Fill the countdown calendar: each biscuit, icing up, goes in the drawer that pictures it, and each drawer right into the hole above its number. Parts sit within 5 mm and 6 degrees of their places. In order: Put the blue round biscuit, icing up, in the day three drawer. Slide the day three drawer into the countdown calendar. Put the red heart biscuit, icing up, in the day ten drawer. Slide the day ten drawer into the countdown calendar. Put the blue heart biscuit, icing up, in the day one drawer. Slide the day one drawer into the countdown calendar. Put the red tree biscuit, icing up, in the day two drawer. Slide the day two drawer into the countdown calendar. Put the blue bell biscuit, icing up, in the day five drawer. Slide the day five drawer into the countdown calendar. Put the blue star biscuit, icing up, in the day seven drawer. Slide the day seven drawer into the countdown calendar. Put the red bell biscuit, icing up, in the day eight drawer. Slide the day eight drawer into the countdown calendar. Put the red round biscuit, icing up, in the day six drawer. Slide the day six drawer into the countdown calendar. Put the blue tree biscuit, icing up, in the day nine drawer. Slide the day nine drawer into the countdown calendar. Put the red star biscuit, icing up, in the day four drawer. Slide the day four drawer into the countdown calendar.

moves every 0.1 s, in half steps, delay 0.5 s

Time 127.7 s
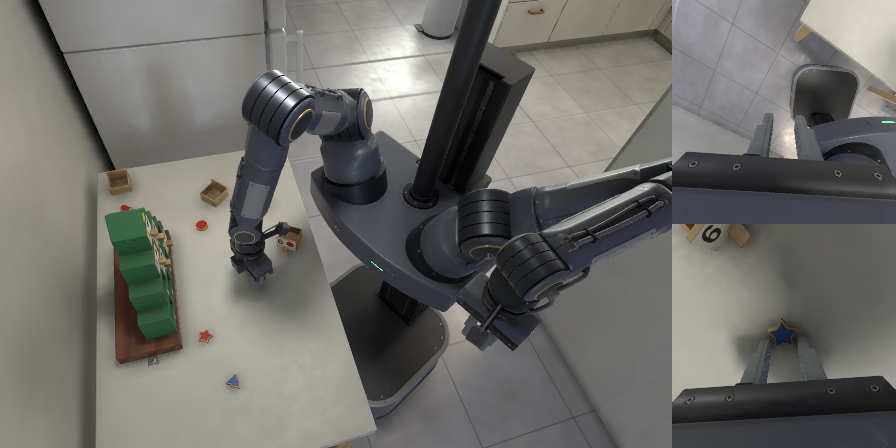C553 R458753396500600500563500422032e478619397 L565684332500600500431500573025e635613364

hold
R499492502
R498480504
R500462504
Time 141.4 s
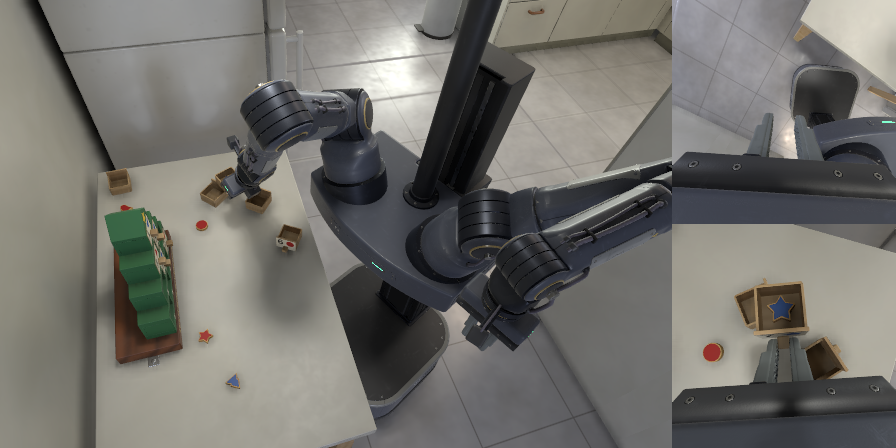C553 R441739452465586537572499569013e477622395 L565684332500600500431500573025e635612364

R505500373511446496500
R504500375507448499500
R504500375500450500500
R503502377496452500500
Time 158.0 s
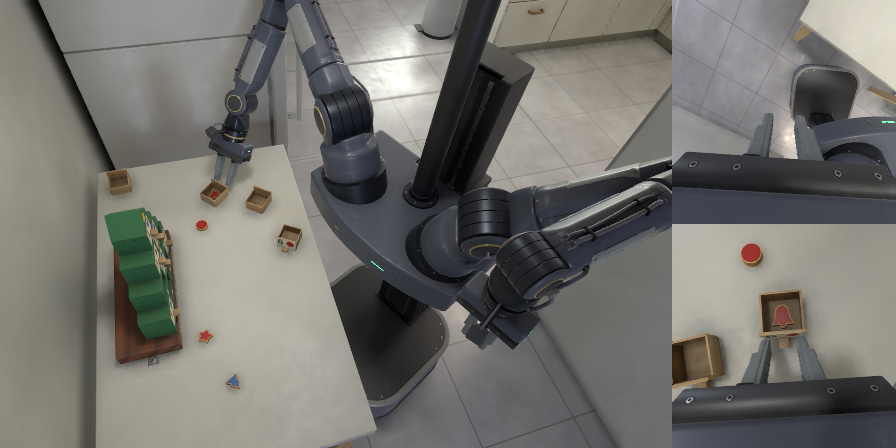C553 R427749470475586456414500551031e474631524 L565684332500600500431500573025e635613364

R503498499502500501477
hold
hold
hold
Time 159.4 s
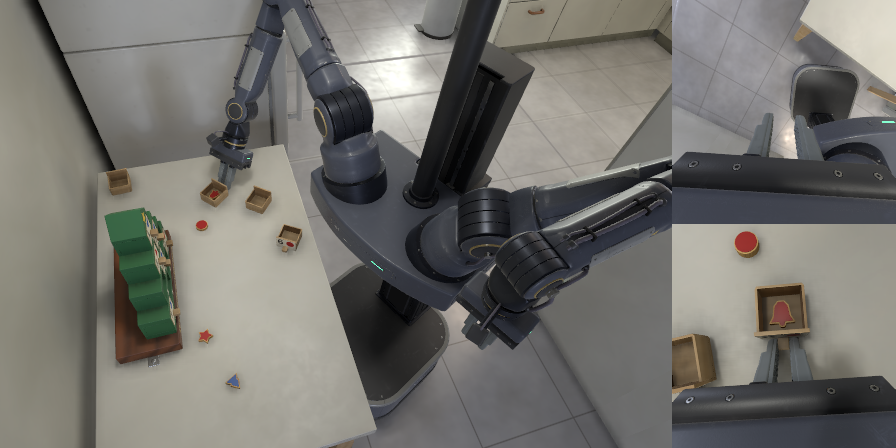C553 R427753470474587457414500551013e470635525 L565684332500600500431500573025e635613364

R512464438495514491500
R513480414494520493500
R515492400495526496500
R517498390498528499500
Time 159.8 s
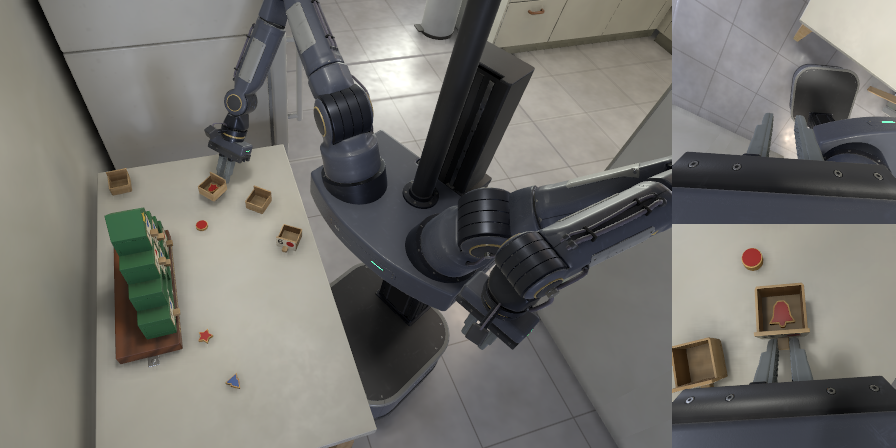C553 R428745469474587457415501552013e473629523 L565684332500600500431500573025e635613364

R516500387500528500500e409502408
R515500391500528500500
R517500390500528500500
R519500391500526500500
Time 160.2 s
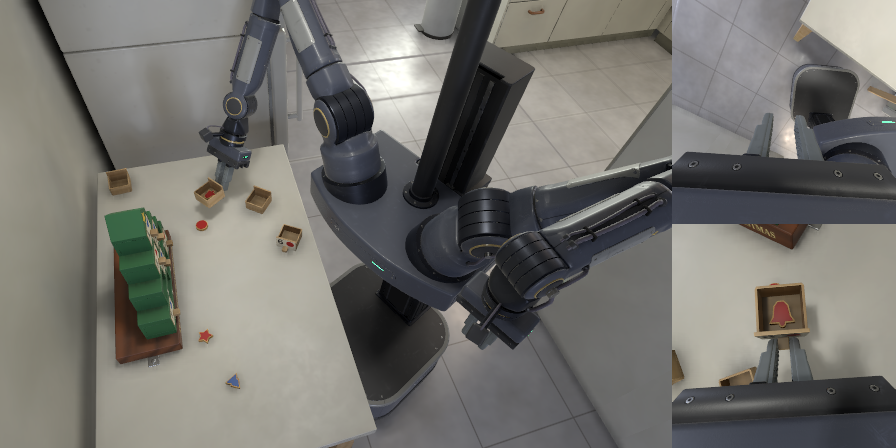C553 R430738454474586457422508563013e469621514 L565684332500600500431500573025e635613364

R520500389500528500500e429542386
R518500388500528500500e443546381
R517502392502528501500e457544372
R511500400503524503500e475536378
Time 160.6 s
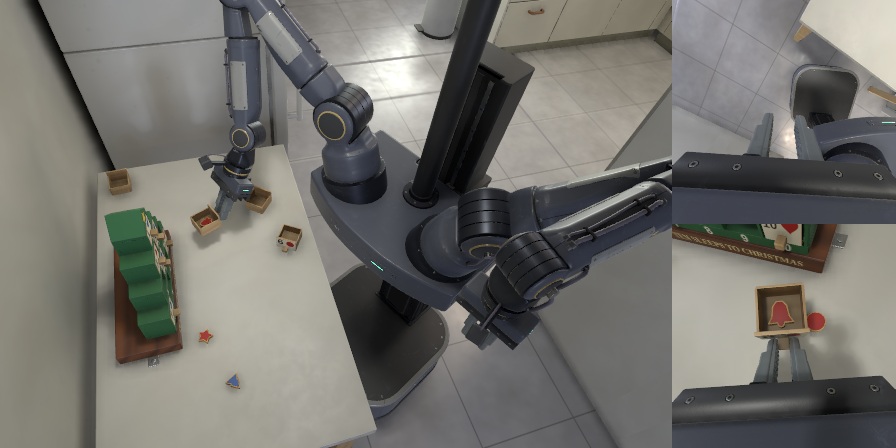C553 R433738430465586463438508578013e450621495 L565684332500600500431500573025e635612364

R502500416507520505500e488528392
R490502432509516504500e497518416
R480502456507510503500e502512451
R475502476504504502500
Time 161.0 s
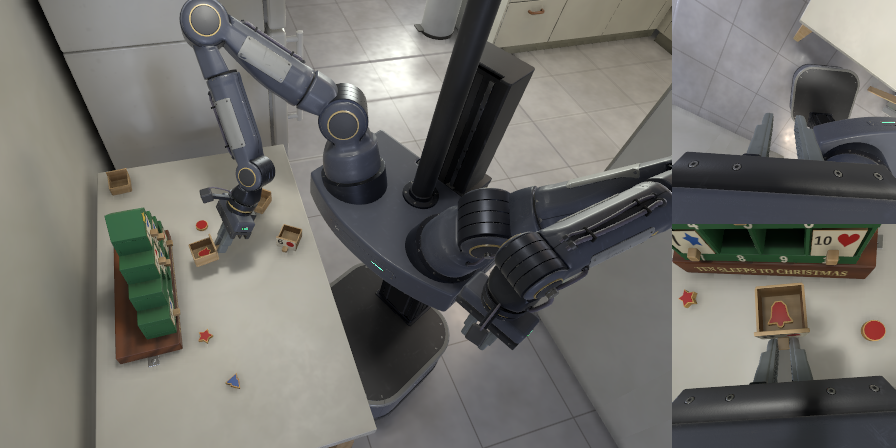C553 R437739405459587472456508589013e435629470 L565684332500600500431500573025e635612364

R478500490
R485500495500500500500
R492500499
hold
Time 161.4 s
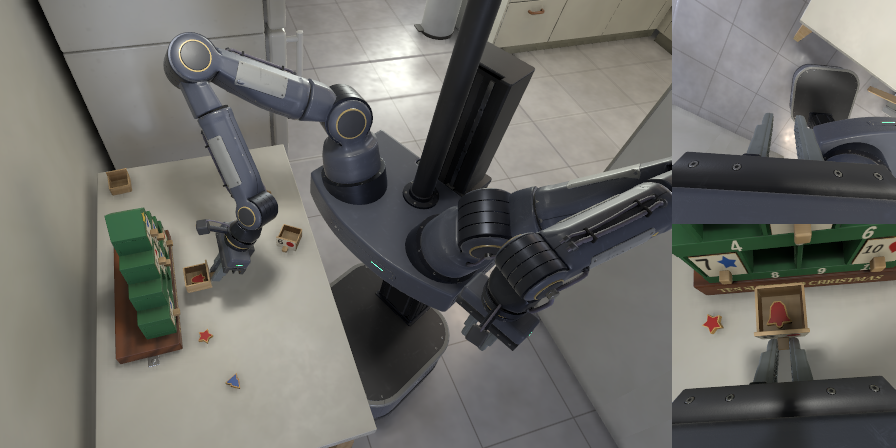C553 R436740388453587483469501595013e431635447 L565684332500600500431500573025e635612364

hold
hold
hold
R501498503
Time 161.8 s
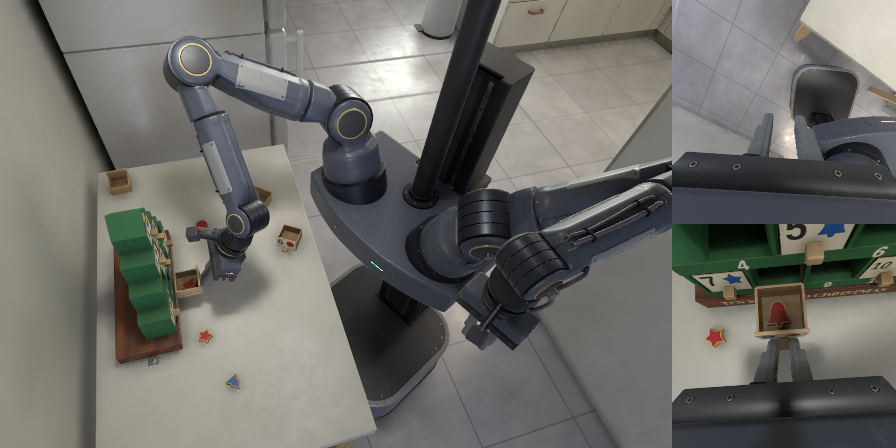C553 R432740386452587485470500595013e431636445 L565684332500600500431500573025e635613365

hold
hold
R501498503
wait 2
R497498501
R494498499
R484498497
R474500495
R465500491
R459500489
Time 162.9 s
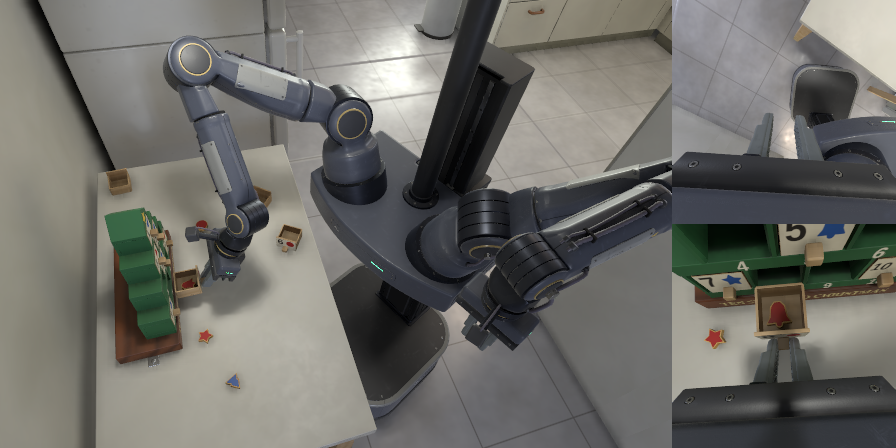C553 R432740386452587485470500595013e431636445 L565684332500600500431500573025e635613364

R458500491
R460500491e495508507
R468498493e496508505
R475498493e497506501
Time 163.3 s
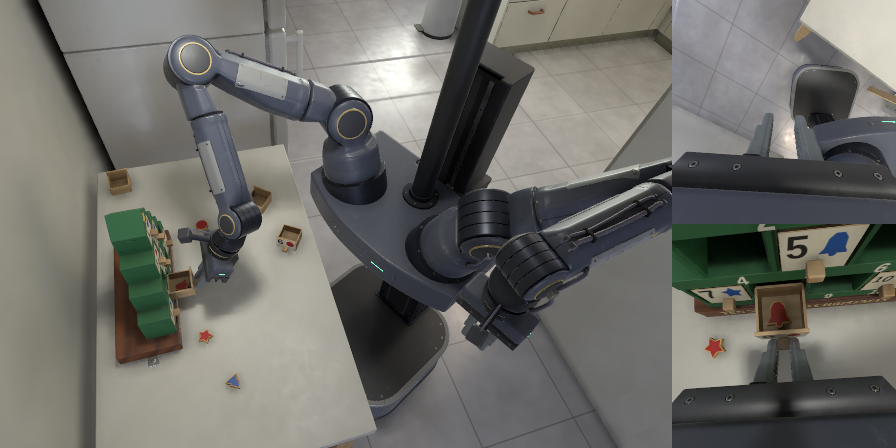C553 R428740385452587485470500595013e431636445 L565684332500600500431500573025e635613364

R484498497
R492500499500500500512
R496498500
hold
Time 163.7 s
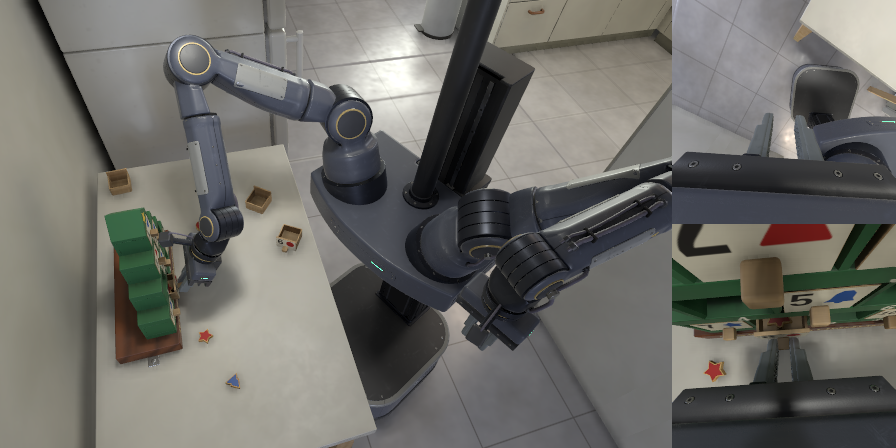C553 R418740382453587485470500595013e431637446 L565684332500600500431500573025e635613365

hold
hold
hold
hold
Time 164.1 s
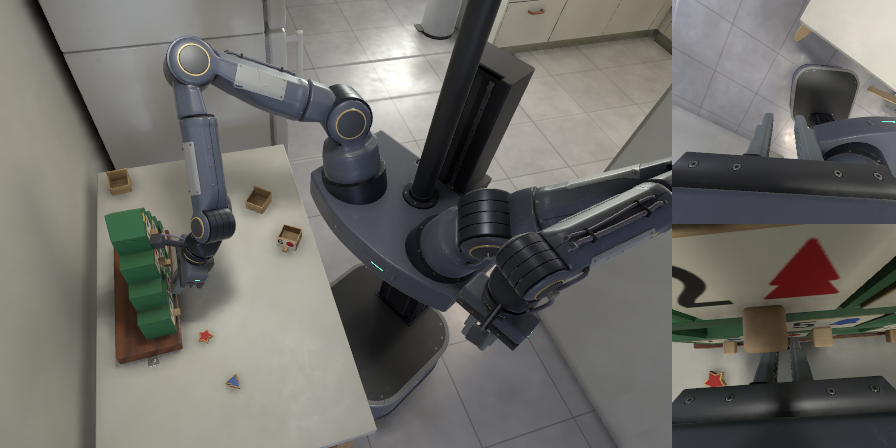C553 R415741381453587485470500595013e430637447 L565684332500600500431500573025e635613365

hold
R507498503
R517494505
R533488510501498498500
R545480511502496496500
R553472503506488487500
R557462494510480476500e514466517
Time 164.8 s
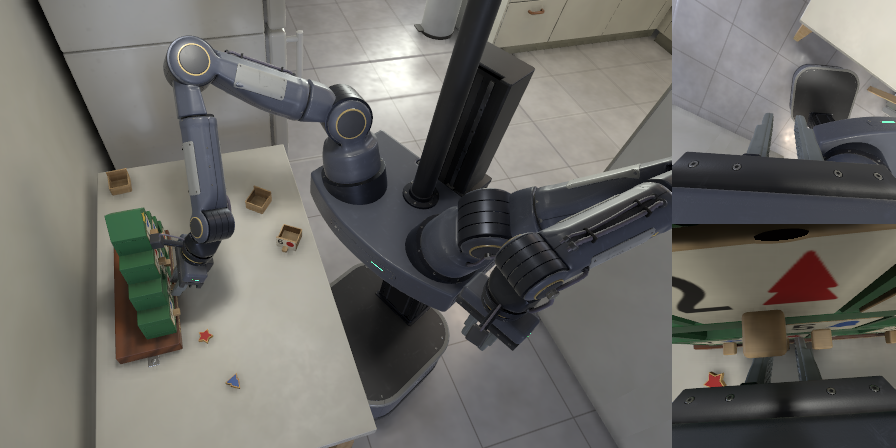C553 R415740381453587485470500595025e431637447 L565684332500600500431500573025e635613364

R557450485517468466500e515468522
R553444479522460459500e507482518
R547444477524460460500
R542448479522464464500
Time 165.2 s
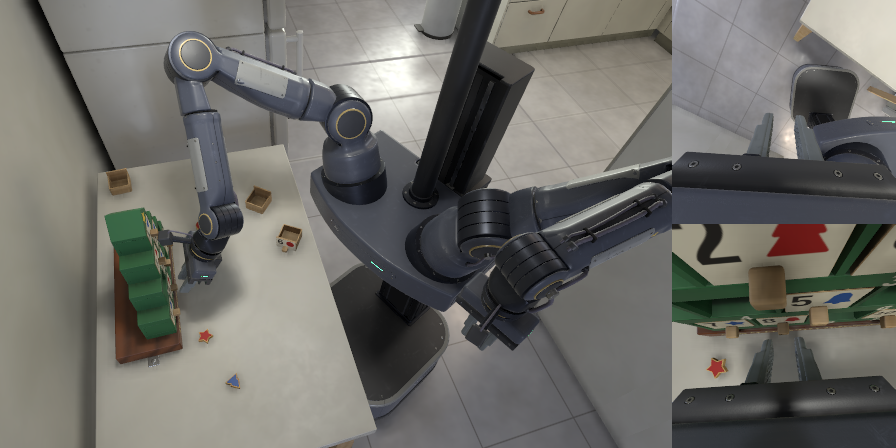C553 R420739382454587485469500595025e432634447 L565684332500600500431500573025e635613365

R531462485518474473500
R518478493511484485500
R512490498505492493500
R504496502
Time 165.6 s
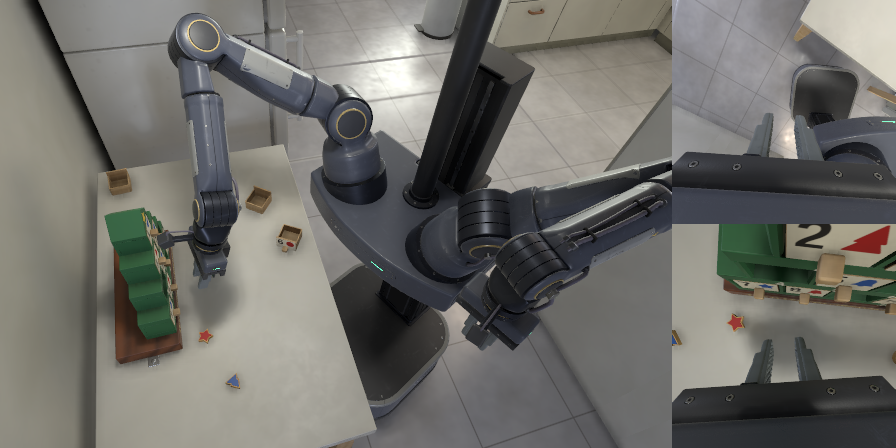C553 R433729380478597489449498586025e435628450 L565684332500600500431500573025e635613364

R499498502500500500500
hold
hold
B497507500
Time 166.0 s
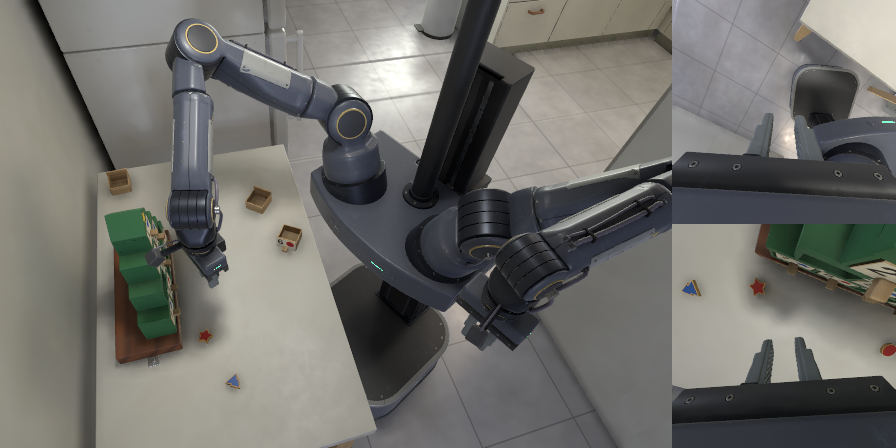C553 R439720376499600499432500574025e434630448 L565684332500600500431500573025e635613364

B491519500
B484532500
B479542500
B476550499
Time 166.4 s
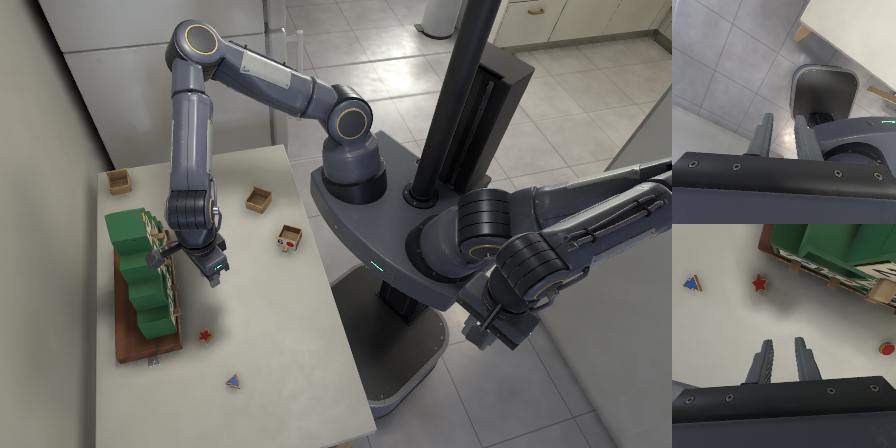C553 R440720376500600500432500573025e434630448 L565684332500600500431500573025e635613365

B475553499
B475552500
B477548500
B481541500
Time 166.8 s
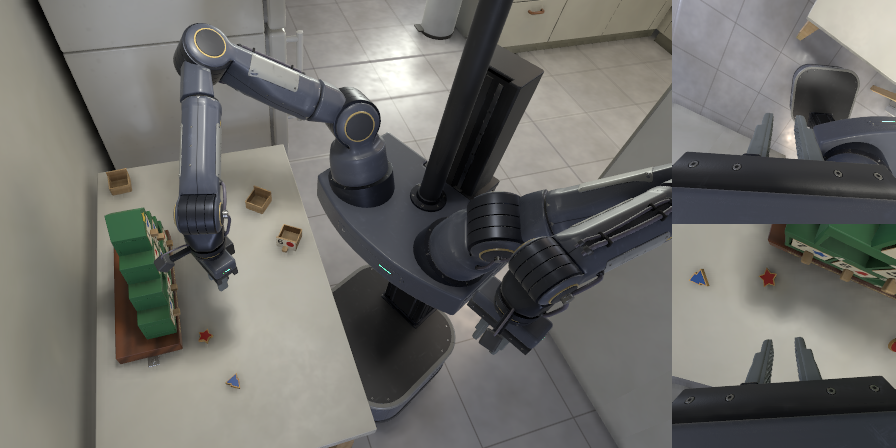C553 R447720373500600500432500573025e441630445 L572684329500600500431500573025e643613362

B486529500
B492517500
hold
hold
